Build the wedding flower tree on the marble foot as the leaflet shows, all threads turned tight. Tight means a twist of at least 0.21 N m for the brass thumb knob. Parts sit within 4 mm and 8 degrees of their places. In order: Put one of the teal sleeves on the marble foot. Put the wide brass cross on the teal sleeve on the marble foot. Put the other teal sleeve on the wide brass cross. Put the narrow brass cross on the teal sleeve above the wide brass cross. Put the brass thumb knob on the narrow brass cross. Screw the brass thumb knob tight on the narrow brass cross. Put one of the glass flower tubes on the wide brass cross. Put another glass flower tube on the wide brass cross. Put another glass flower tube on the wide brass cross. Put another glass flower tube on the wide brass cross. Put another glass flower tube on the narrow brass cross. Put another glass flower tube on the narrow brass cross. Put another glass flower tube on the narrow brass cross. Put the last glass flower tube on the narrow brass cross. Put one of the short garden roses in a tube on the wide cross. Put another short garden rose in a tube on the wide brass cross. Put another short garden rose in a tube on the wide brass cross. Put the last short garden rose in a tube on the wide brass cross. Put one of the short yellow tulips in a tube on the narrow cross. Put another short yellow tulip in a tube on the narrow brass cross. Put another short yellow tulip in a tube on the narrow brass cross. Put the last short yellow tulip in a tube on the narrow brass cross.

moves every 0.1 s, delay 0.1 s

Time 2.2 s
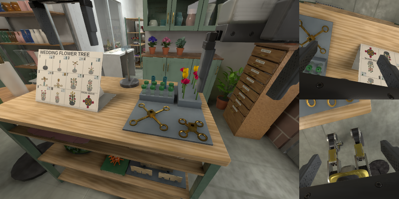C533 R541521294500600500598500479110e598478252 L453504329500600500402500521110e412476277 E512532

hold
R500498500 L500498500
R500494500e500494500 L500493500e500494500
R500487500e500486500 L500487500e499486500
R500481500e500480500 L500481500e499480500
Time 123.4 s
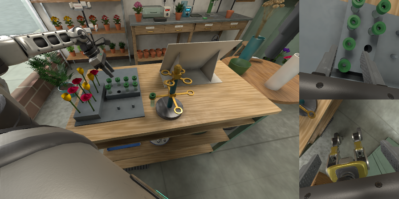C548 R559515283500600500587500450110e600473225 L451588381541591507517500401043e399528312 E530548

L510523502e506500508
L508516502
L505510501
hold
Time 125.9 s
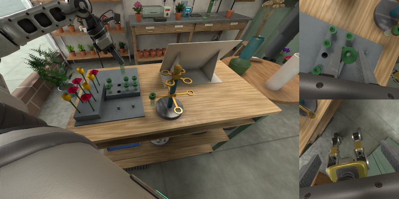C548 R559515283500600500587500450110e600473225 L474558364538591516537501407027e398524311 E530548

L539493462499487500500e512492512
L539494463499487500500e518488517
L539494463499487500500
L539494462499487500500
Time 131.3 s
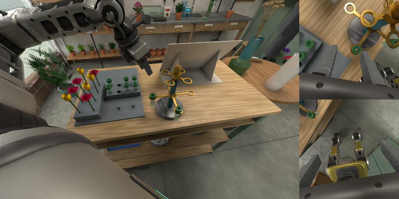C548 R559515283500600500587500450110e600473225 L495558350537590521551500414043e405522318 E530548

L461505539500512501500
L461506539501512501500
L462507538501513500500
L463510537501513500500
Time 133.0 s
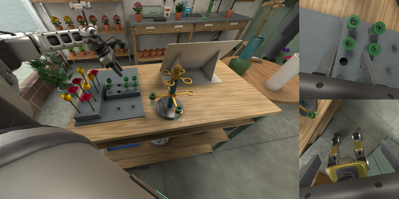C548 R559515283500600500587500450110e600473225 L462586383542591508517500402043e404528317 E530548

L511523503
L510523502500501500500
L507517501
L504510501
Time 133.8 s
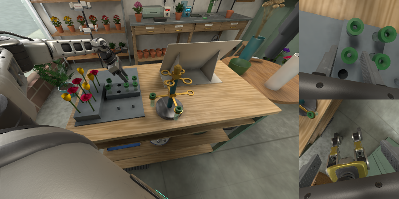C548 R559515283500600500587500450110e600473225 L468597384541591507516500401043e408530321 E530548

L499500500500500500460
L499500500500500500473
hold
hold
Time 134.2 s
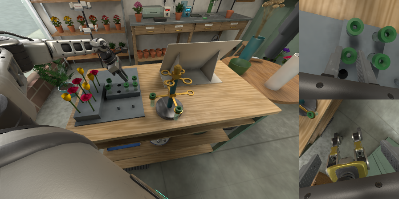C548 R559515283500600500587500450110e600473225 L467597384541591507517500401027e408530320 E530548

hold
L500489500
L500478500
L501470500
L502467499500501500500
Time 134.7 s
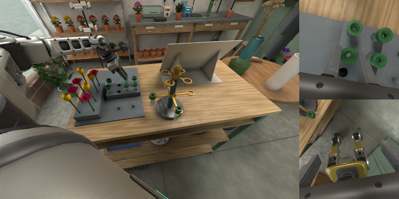C548 R559515283500600500587500450110e600473225 L467591384541591507517500401027e407528320 E530548

L508461498500504500500
L517457495500507500500
L530458492500511500500e514486510
L539464489500515500500
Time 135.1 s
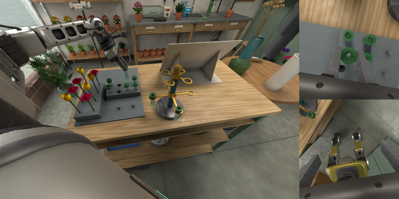C548 R559515283500600500587500450110e600473225 L473574383542591505510501400027e409524322 E530548

L544471487500518500500
L547477486499519500500
L549482486500519500500
L549485485500519500500
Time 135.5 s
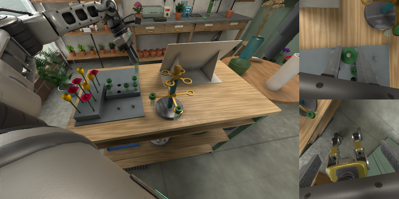C548 R559516283500600500587500450110e600473225 L491562377541591493483500401027e422520329 E530548

L548487485500520500500
L548488486500520499500
L548493486500519500500
L546501486500518500500
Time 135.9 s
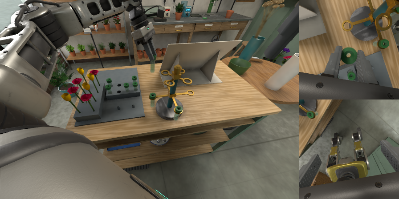C548 R559516283500600500587500450110e600473225 L512557371537591482456500410027e440518335 E530548

L537515489500515500500e535501505
L524527493500510500500
L511526497
L504518499500502499500
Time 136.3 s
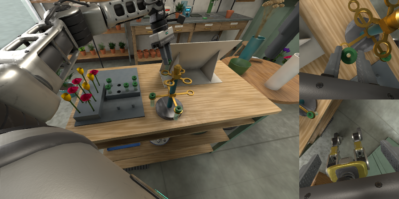C548 R559515283500600500587500450110e600473225 L526564366533591475439500421027e451520337 E530548

L500509500
hold
hold
hold
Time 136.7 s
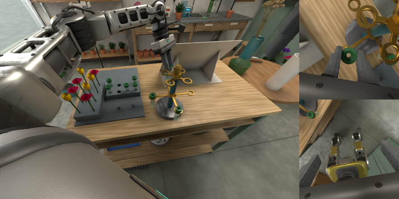C548 R559515283500600500587500450110e600473225 L526567366533591474438500421027e450521337 E530548

L500505500
L500510501
L500514501
L500516500
L500522499
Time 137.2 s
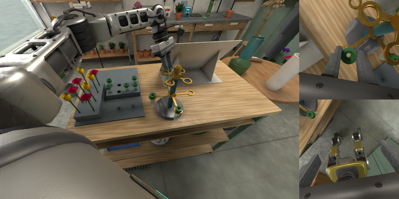C548 R559515283500600500587500450110e600473225 L526572367533591474438500421027e450524337 E530548

L500528500
L500530500
L500527500
L500520500
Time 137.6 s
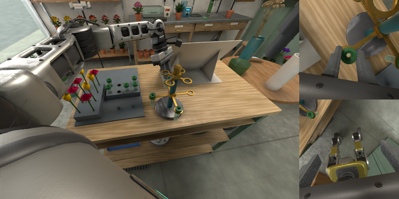C548 R559515283500600500587500450110e600473225 L526583366533591474438500421027e451529337 E530548

L500512500
L500505500
hold
L500500500
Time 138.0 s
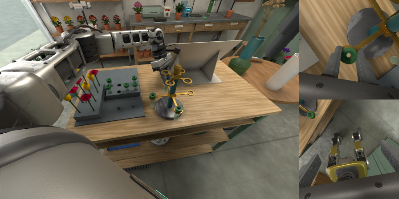C548 R559515283500600500587500450110e600473225 L526588366533591474438500421027e451531337 E530548

hold
L500500500500500500516
hold
hold
hold
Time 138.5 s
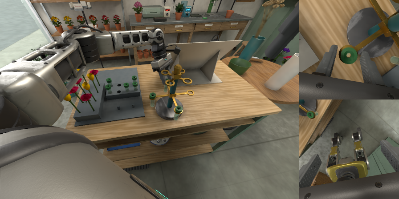C548 R559515283500600500587500450110e600473225 L526588367533591474438500421043e451531337 E530548

L499498500
L496490502
L491480506
L480474512502501502500
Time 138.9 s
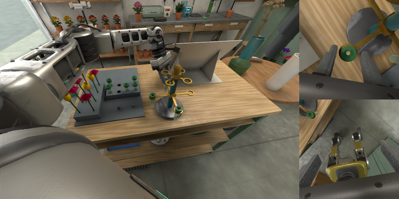C548 R559515283500600500587500450110e600473225 L524584368533591474438500421043e450529337 E530548

L469474516504503505500
L457487518506505508500
L450503519508507511500
L446512520510507512500
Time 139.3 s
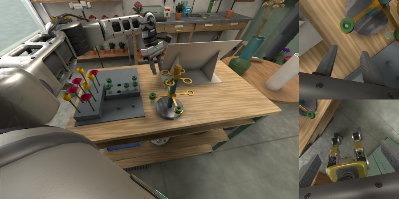C548 R559515283500600500587500450110e600473225 L508578375522596481433500426043e443525336 E530548

L446514520511507512500e477495495
L448513519511508511500e477494494
L453512518510507510500
L463510514508505507500
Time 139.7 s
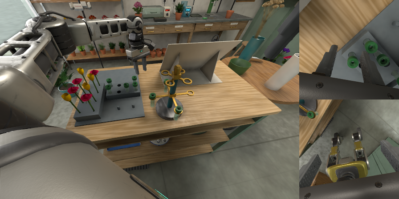C548 R559516283500600500587500450110e600473225 L486584383505600495426500433043e433523334 E530548

L475506510506504505500
L487503505
hold
L500500500
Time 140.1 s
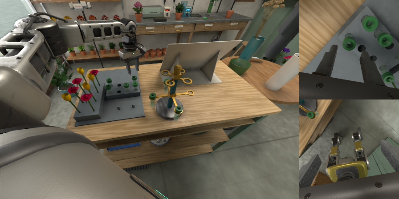C548 R559515283500600500587500450110e600473225 L479586386500600500423500436043e430523333 E530548

hold
L500501500
L500510500
L500519500
L500525500
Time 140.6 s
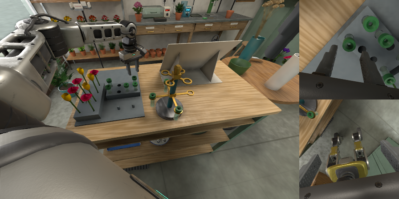C548 R559515283500600500587500450110e600473225 L479588386500600500423500436043e430524333 E530548

L500524500
L500518500
L500511500
hold
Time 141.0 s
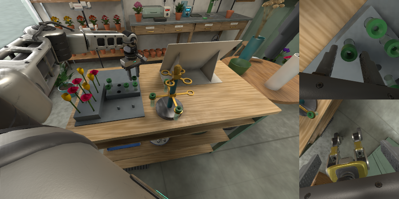C548 R559515283500600500587500450110e600473225 L479597386500600500423500436043e431528333 E530548

hold
hold
L500500500500500500460
L500500500500500500460
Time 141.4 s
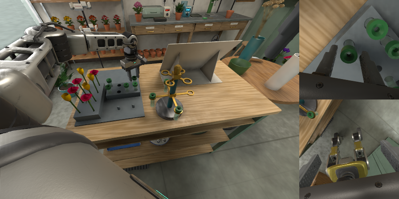C548 R559515283500600500587500450110e600473225 L479598386500600500423500436028e431528333 E530548

L500500500500500500472
hold
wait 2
L501490500
L501480500
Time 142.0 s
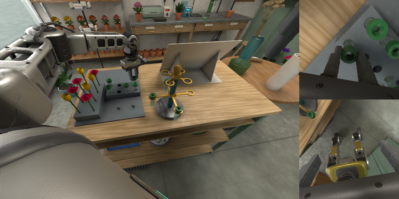C548 R559515283500600500587500450110e600473225 L479596386500600500423500436028e431528333 E530548

L500472500
L501469500
L507463499500498500500
L515460498500495500500
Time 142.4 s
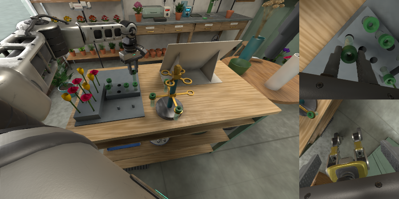C548 R559515283500600500587500450110e600473225 L480583386500600500424500435028e431523333 E530548

L527461497500491500500
L537466496500488501500
L545473495500486501500
L549480494500485500500e539487505
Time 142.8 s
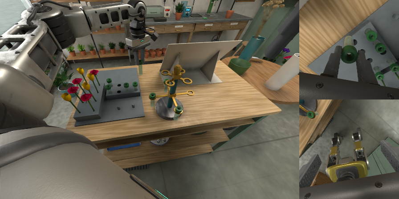C548 R559515283500600500587500450110e600473225 L495568384499600500436500423028e441517336 E530548

L550485494500484499500
L551487494500483499500
L552489493500483500500
L552491492501483500500
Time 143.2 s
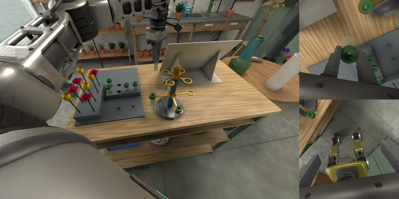C548 R559515283500600500587500450110e600473225 L516562381500600500456499410028e461513336 E530548

L551491488501483500500
L548490483500482500500
L545490476500482500500
L541490470501483500500
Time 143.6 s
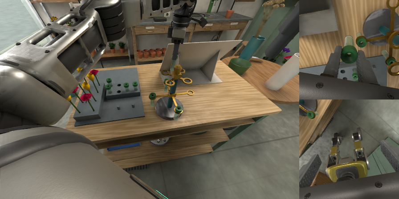C548 R559515283500600500587500450110e600473225 L537558374499600500481500402028e479512332 E530548

L535491463501484499500
L528493457500485499500
L521501455499486500500
L517510457499487500500
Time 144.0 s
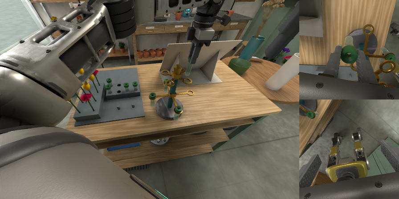C548 R559515283500600500587500450110e600473225 L550556357500600501503501400028e483509330 E530548

L511523469500491500500
L505530483500495500500
L501526494
L500516499
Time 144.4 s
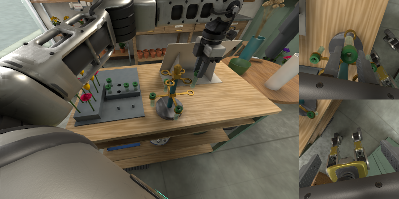C548 R559515283500600500587500450110e600473225 L553566347499600500512501401028e483513331 E530548

L500508500
hold
hold
hold
L499505500500500499500
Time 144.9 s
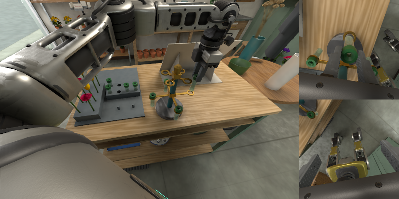C548 R559515283500600500587500450110e600473225 L553568347500600500512501401028e483514331 E530548

L498510499
L498514500e498504502
L500516500e501505501
L501522500e501509501
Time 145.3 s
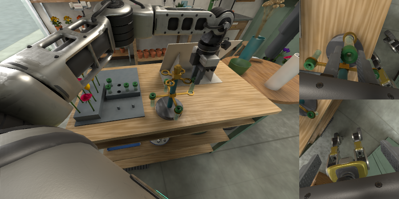C548 R558515283500600500587500450110e600473225 L552574347501600500512500401028e482516332 E530548

L500529501e500512501
L500530501
L499527500
L499520500
